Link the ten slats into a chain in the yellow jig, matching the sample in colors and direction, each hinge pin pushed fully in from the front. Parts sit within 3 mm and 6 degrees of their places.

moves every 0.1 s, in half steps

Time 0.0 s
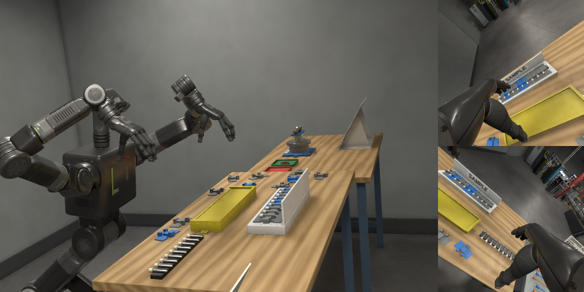C511 R426574622500600500596500471096t515488623i521606624m504606625r487607622l472604602e339559598 L486577690500600500404500529096t515512623i521394624m504394625r487393622l472396602e468567766

R499498503 L499498503
R497492504 L497492504
R495476504499500498500e486472509 L495476504499500498500e500500487
R494458505e476446516 L494456505e497492479
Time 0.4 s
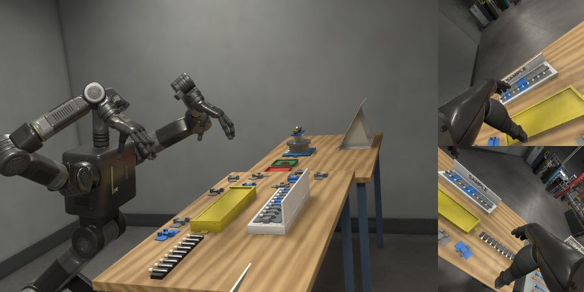C511 R426571622501600500596499471096t515488623i521606624m504606625r487607622l472604602e338558599 L486574690500600500404501529096t515512623i521394624m504394625r487393622l472396602e468567765

R494442505e476430518 L493442503e493482477
R495440504e484430518 L495442504e491474476
R501448502e489436514 L501450502e491474480
R503454501e490442511 L503454501e490472485
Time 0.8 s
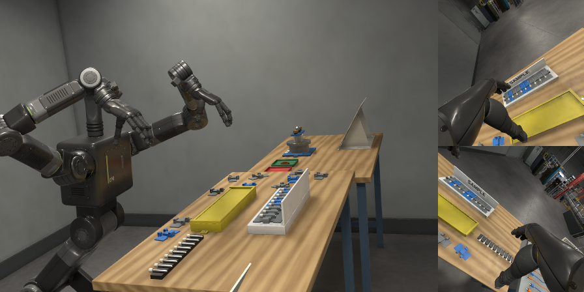C511 R425560622501600500596499471096t515488623i521606624m504606625r487607622l472604602e334543603 L485563690501600500404501529096t515512623i521394624m504394625r487393622l472396602e466562761

R503458501e491446509 L503460501e490470489
R503460501e493446508 L503462501e492468493
R501464502e492448506 L502466504e492470497
R502476504500500500500e495460503 L502478504500500500500e496478500
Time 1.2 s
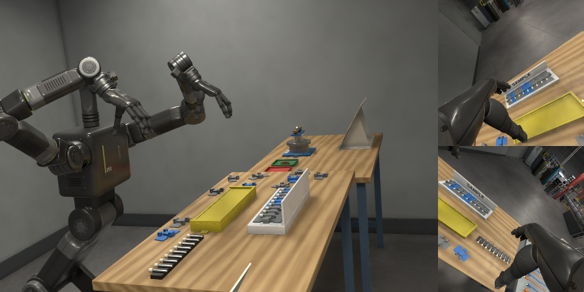C511 R425552622501600500596499471096t515488623i521606624m504606625r487607622l472604602e332532604 L486555690501600500404501529096t515512623i521394624m504394625r487393622l472396602e464556760

R502492504e498480501 L503494501
hold
L501500502
R501496502500500500500
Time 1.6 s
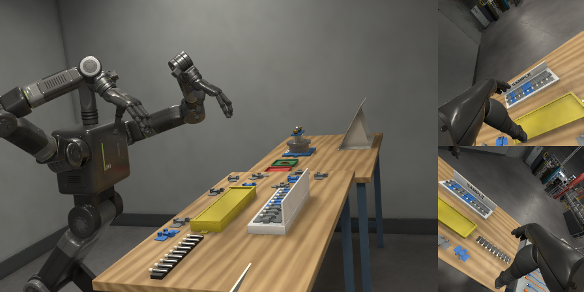C511 R426552622500600500596500471096t515488623i521606624m504606625r487607622l472604602e332529604 L486556690500600500404500529096t515512623i521394624m504394625r487393622l472396602e464555760

R499496503
hold
Li499500500m500505500r500501500
R499496503 Li497500500m500529496r500518501l500505503
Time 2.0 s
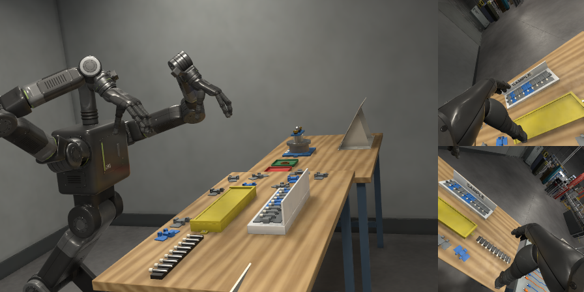C511 R426552622500600500596500471096t515488623i521606624m504606625r487607622l472604602e332529604 L486555690501600500404501529096t515512623i521394624m504398625r487394622l472396602e464555760

Li496500500m501553477r501547490l503533506
Li495500500m502552460r502562461l507560489
Lm502530456r502543450l507557460
Lm501510472r501517458l502528455
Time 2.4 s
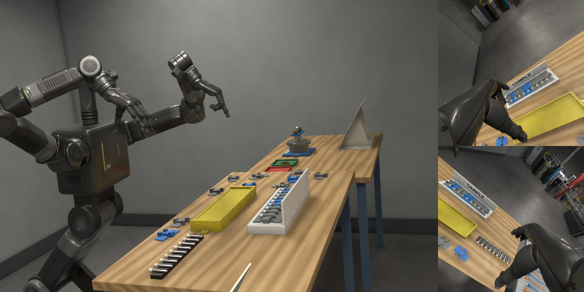C511 R426552622500600500596500471096t515488623i521606624m504606625r487607622l472604602e332529604 L486555690501600500404501529072t515512623i515395624m506455581r489459578l478462579e464555760

Lm500501489
Lm500501497r501500494l500498489
Lr501500498
Ri499500500m500496500
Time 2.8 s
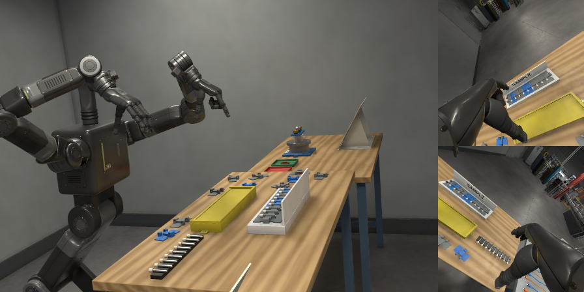C511 R426552622500600500596500471096t515488623i521606624m504606625r487607622l472604602e332529605 L486555690501600500404501529072t515512623i515395624m506457575r490460567l478461560e464555760

Ri497500500m500476497r500484501l500495502 Lr500500499
Ri496500500m501450480r500456492l502471507
Ri495500500m502446456r502438465l506442491
Rm502467457r503453448l507442463
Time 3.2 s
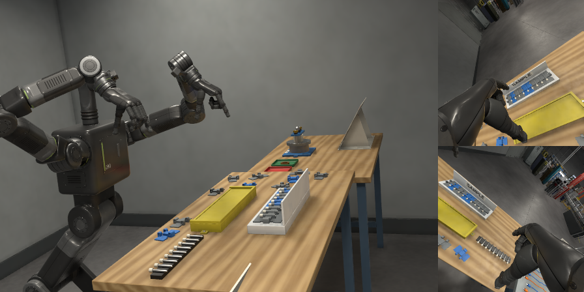C511 R426552622500600500596500471074t515488623i516605624m505549593r489549600l475556603e332529605 L486555690501600500404501529072t515512623i515395624m506457575r490460566l478461560e464555760

Rm501488475r502480458l505469455
Rm500497493r501497481l501493468
Rm500499495l500500490
Rr500500498l501500498
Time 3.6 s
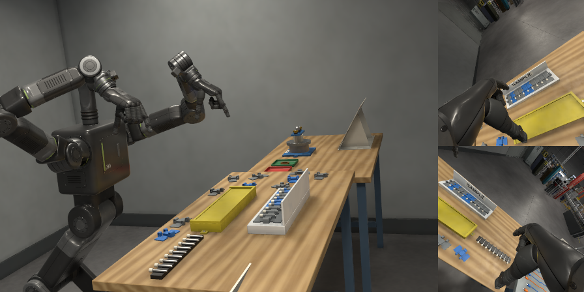C511 R426552622500600500596500471072t515488623i515605624m506544576r490539570l479538562e332529605 L486555690501600500404501529072t515512623i515395624m506457575r490460566l478461560e464555760

Rr500500498l501500498
R501498506505502497500r500500498
R503498512515504495500r500500498
R508498516529508491500l500500499e489516492
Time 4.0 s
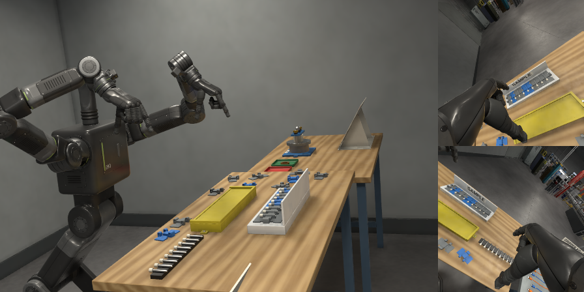C511 R426552624503600507595500469072t515488623i515605624m506544575r490539567l479538560e332530604 L486555690501600500404501529072t515512623i515395624m506457575r490460566l478461560e464555760

R512496521542512486500r500501499l500501499e485520492
R515490526556514482500e482530486
R517482532568518481500e482540482
R522470532581522479500e483548479
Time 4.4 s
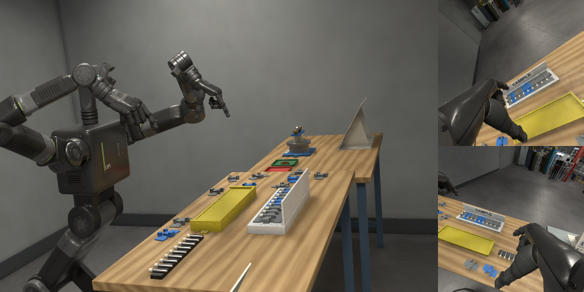C511 R430550630517587546591503459072t515488623i515605624m506544575r490540566l479539560e329536601 L486555690501600500404501529072t515512623i515395624m506457575r490460566l478461560e464555760

R525456530596524479500e484556476
R527440520610526481500e486562476
R528424507623526483500e490568474
R527414487636524488500e496574473
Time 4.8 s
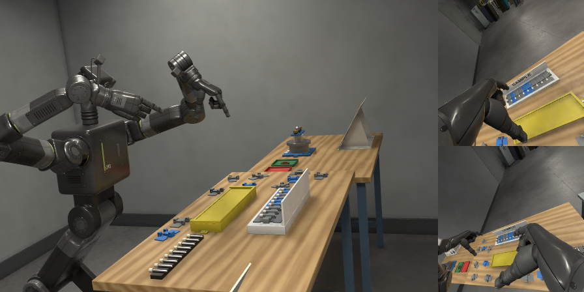C511 R437534634539527588585527455072t515488623i515605624m506544575r490540566l479539560e326547597 L486555690501600500404501529072t515512623i515395624m506457575r490460566l478461560e464555760

R528410462645522493500e505578473
R533416434657518498500e512582474
R538432407664512506500
R547458385674504512500
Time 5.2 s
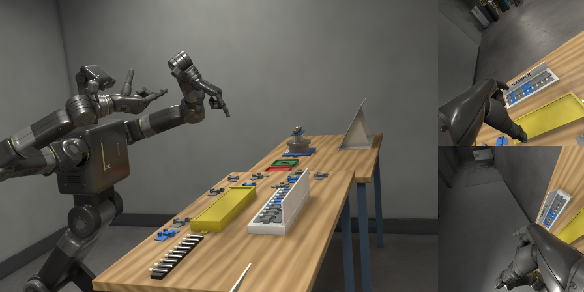C511 R444515618549436559581559497072t515488623i515605624m506544575r490540566l479539560e328563592 L486555690501600500404501529072t515512623i515395624m506457575r490460566l478461560e464555760

R557494373677498518500
R570536373677492522500
R580566380670494523500
R585590395660496524500
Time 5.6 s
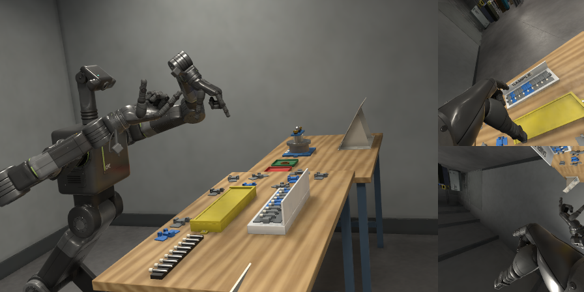C511 R458524588560427466572530562072t515488623i515605624m506544575r490540566l479539560e338578588 L486555690501600500404501529072t515512623i515395624m506457575r490460566l478461560e464555760

R588610420652498527500e570542493
R588628434645504530500e573526496
R577630430637514532500e577512499
R567636435632520535500e576506501
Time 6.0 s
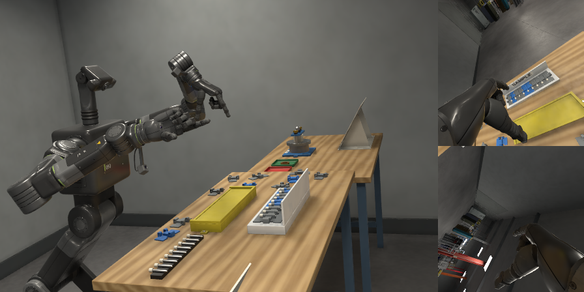C511 R474549573565491425573482565072t515488623i515605624m506544575r490540566l479539560e353584587 L486555690501600500404501529072t515512623i515395624m506457575r490460566l478461560e464555760

R554632459624524536500e575496504
R543622493614524539500e574488507
R530604521601522540500e571478508
R518588542588522540500e567474510
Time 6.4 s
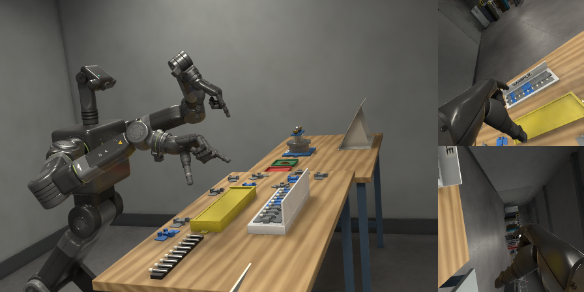C511 R484580571542572444591465523072t515488623i515605624m506544575r490540566l479539560e368583588 L486555690501600500404501529072t515512623i515395624m506457575r490460566l478461560e464555760

R509568556577520541500e559474512
R500546555566520537500e553472513
R493526537556518533500e544472512
R487512519544518528500e534474510
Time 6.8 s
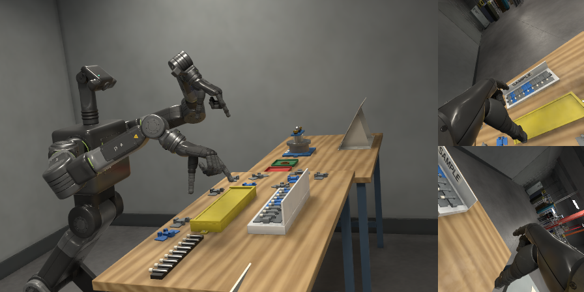C511 R483590581515597479599484499072t515488623i515605624m506544575r490540566l479539560e379577591 L486555690501600500404501529072t515512623i515395624m506457575r490460566l478461560e464555760

R485502511535514523500e527478509
R487498510529512519500e524478508
R490494511520510515500
R492494511514506511500
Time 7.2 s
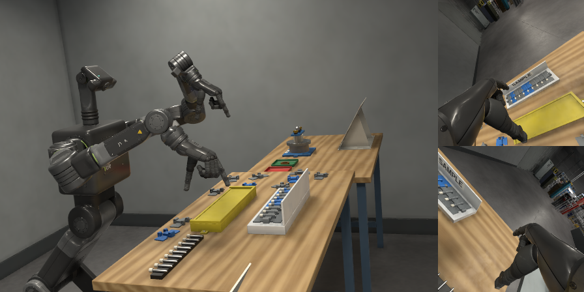C511 R480591583503600496599496489072t515488623i515605624m506544575r490540566l479539560e383573592 L486555690501600500404500529072t515512623i515395624m506457575r490460566l478461560e464555760

R494494510510504506500
hold
hold
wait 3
R497494504
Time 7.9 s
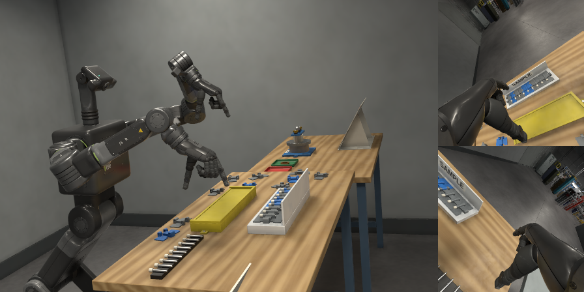C511 R480591584500600500599500488072t515488623i515605624m506544575r490540566l479539560e384572593 L486555690501600500404501529072t515512623i515395624m506457575r490460566l478461560e464555760

R498494505
hold
hold
hold
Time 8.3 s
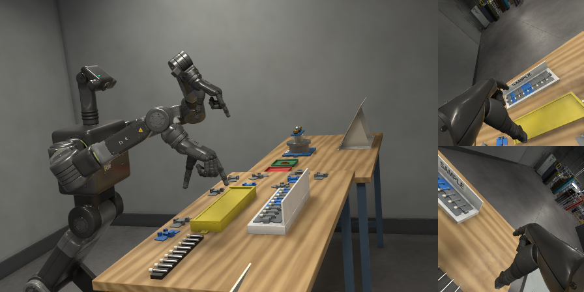C511 R480590584500600500599500488072t515488623i515605624m506544575r490540566l479539560e384572593 L486555690501600500404501529072t515512623i515395624m506457575r490460566l478461560e464555760

Rt500502501i500492502 L488518497500514500500t500498501i500502501e504508513
Rt500507502i500487502 L474542492500532500500i500507502e510520531
R497496504t500512501i500484497 L460574486500552500500t500495501e514528553
Rt500513501i500488494 L448594480498568501500t500492501i500507501e514538558
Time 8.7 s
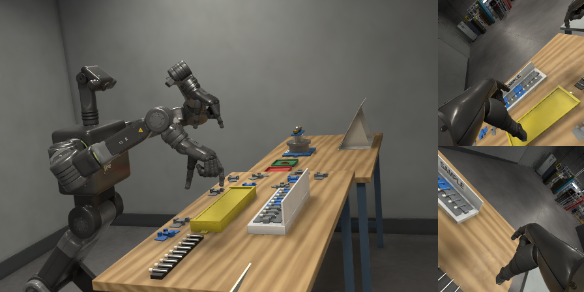C511 R479590584500600500599500488055t515496625i515589624m506544575r490540566l479539560e384572593 L481566687501600500415501553065t515509624i515401626m506457575r490460566l478461560e466558766

Ri500490487 L440608477499576503500t500494501i500505500e513560547
Rt500504499i501489486 L437614475499580503500t500493501i500506500
Rt500502496i501490489 L436614473498582501500t500492500i500506498
Rt500506491i501497495 L436614473498582501500i500506497
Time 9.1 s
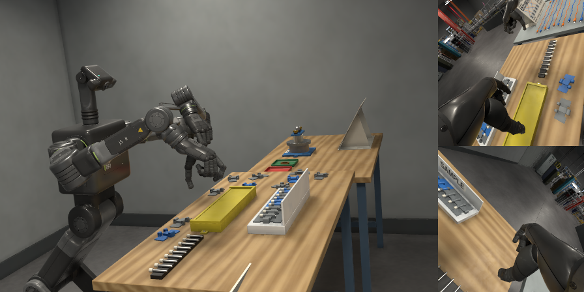C511 R479590584500600500599500488040t515505623i516575608m506544575r490540566l479539560e384572593 L468589682500600500456500590050t515498625i515410625m506457575r490460566l478461560e468573773

Rt500512483i500498499 L436612473498582501500t500496498i500506493
Rt500511485i500498500 L439612474498580501500t500494493i500507489
Rt501510490 L437614475500582500500t500489486i501510486
Rt500502502i501494498m500500499r500500499l500500499 L439612474500578500500t500490484i501510490
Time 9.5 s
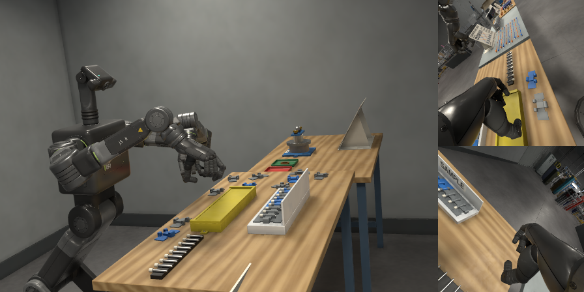C511 R479590584500600500599500488025t516519607i516573608m506544574r490540566l479539560e384572593 L456612676500600501511499599033t516487615i516422611m506457575r490460566l478461560e467591772

Rt500501499i500499500m500499500l500499500 L447614477498568501500t501491488i501503494
Rt500503498i500497499m500500499l500499500 L458614482498554501500t500496494i500502498
Rt501511494i501492497m500500498r500500498l500500498 L474598492498534501500t500497498i500503500
Rt501502499i500502500m500501500r500500501l500501500 L486574498500518500500i500502500
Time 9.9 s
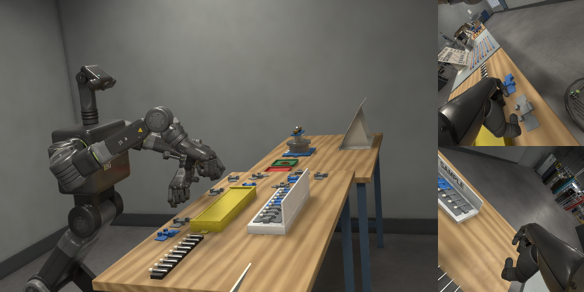C511 R479590584500600500599500488015t516525605i518566605m506544573r490540565l479539558e384572593 L448634672499600500543500590025t516481606i516426608m506457575r490460566l478461560e462604768

Rm500500501r500500501 L495544503t501492499i501507498m500500498r500500498l501500498
Ri499506502 L498518501t500499500i500501500m500500499r499500500l501500499
Rl500500501 L501504502t501494499i501507498m500500498r500500499l500500498
Lt500502500i499498501m500500501r500500501l500500501
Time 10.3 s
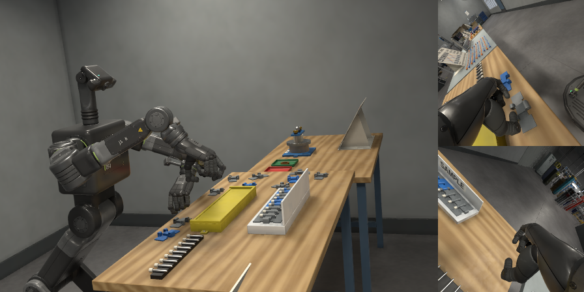C511 R479590584500600500599500488021t517522606i517573607m506544574r490540566l479539560e384572593 L448638672499600500544500590017t517476606i517432606m506457573r490460565l479461559e461607768

L499498503
Lt500503501
hold
Li500499500
hold
L497496504
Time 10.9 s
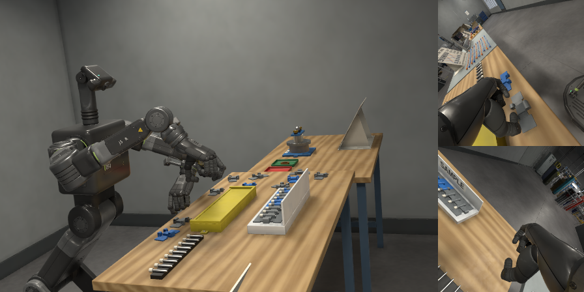C511 R479590584500600500599500488022t517522606i517573607m506544574r490540566l478539560e384572593 L448638672499600500544500590022t517479607i517427607m506457574r490460566l479461560e461607768

hold
L498496505
hold
hold
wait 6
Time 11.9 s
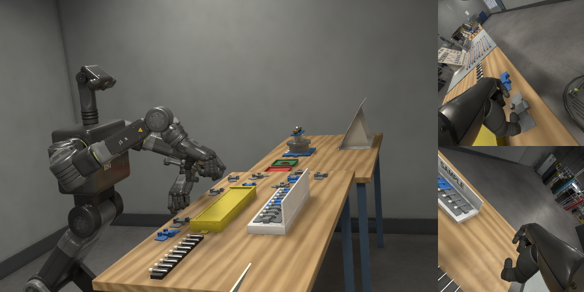C511 R479590584500600500599500488022t517522606i517573607m506544574r490540566l478539560e384572593 L448638673500600500544500590022t517479607i517427607m506457574r490460566l479461560e461607768

L499518503497502499500
L500538504e495514507
L500548504
L499542503t500497500i500503500
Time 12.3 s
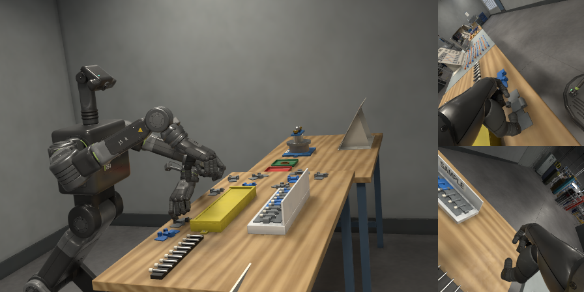C511 R479590584500600500599500488022t517522606i517573607m506544574r490540566l478539560e384572593 L448644673500600500545500590022t517479607i517427607m506457574r490460566l479461560e460610770

L498528501t501495500i501505500
L499514503
L499504503i500505500
Lt500498500i500505500
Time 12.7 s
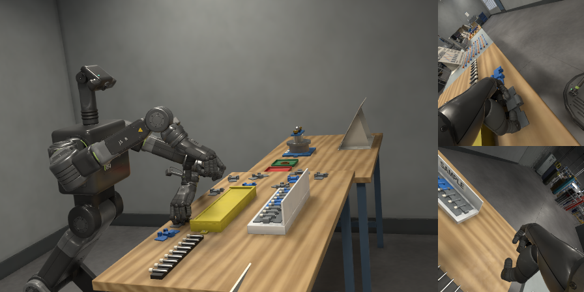C511 R479590584500600500599500488022t517522606i517573607m506544574r490540566l478539560e384572593 L448648673500600499545501590016t517475606i517432607m506457574r490460566l479461560e459612770

hold
Lt500497500i500504500
Lt500497500i500504500
Lt500497500i500504500
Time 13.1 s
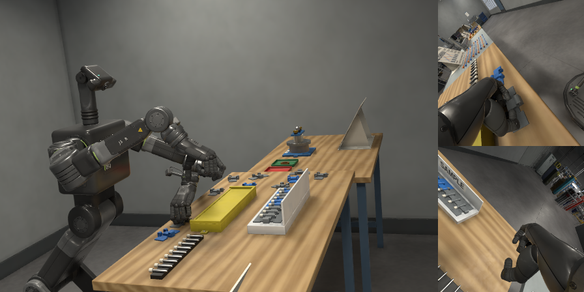C511 R479590584500600500599500488022t517522606i517573607m506544574r490540566l478539560e384572593 L448648673500600499545501590011t517472606i518437607m506457574r490460566l479461560e459612770

Lt500501500i500500501
Lt500498499i500502499m500500499r500500499l500500499
Lt501495498i501505498m500500497r500500497l500500497
L499486503t501492497i501506497l501500497
L499462503500498500500m500500497r500500497
L507434497500484500500t500493497i501508497m500500497r500500497l501499498
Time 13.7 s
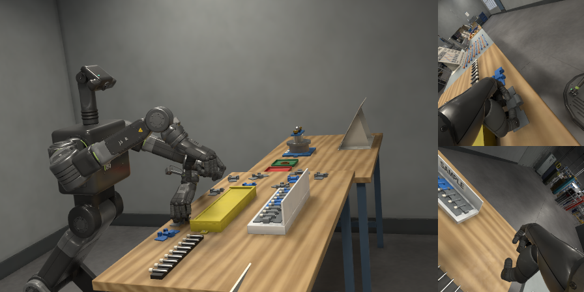C511 R479590584500600500599500488022t517522606i517573607m506544574r490540566l478539560e384572593 L448645673500600499544501590008t518470606i518438607m506457571r490460563l479461557e460611770

L519412489500462500500m500500497l501500498
L533420482500440500500i502509496m500500497r500500497l500500498
L544452477502422499500m500500497r500500497l500500498
L550482474502410499500
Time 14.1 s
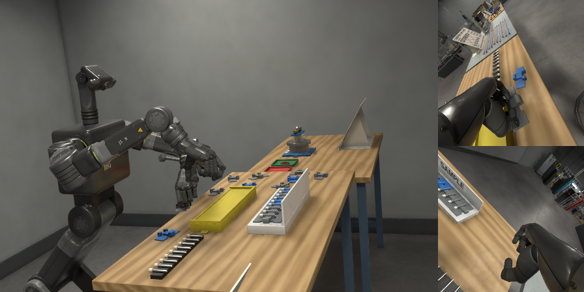C511 R479590584500600500599500488022t517522606i517573607m506544574r490540566l478539560e384572593 L455632669500600500508500600008t518470607i518438608m506457567r490460560l479460554e463604768

L551494473499408498500m500500497r500499497l500499498
L551498473499408498500
L553500472499406498500
L553498472499406498500m500499498r499499499l500499499
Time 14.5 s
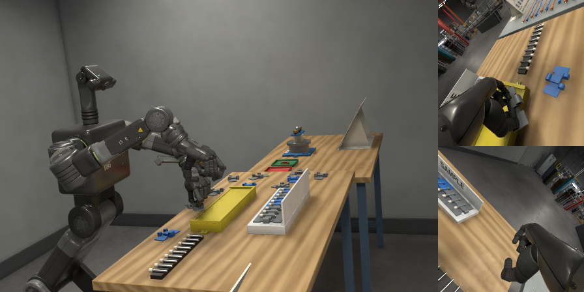C511 R479590584500600500599500488022t517522606i517573607m506544574r490540566l478539560e384572593 L465631663500600500447500585008t518470607i519438608m506457564r490459557l479459552e462603760

L553498472500406500500e484488419
L544504477502418499500e482486425
L533514482501436497500m500499500r500498499e487478440
L520520491501460497500e494476463
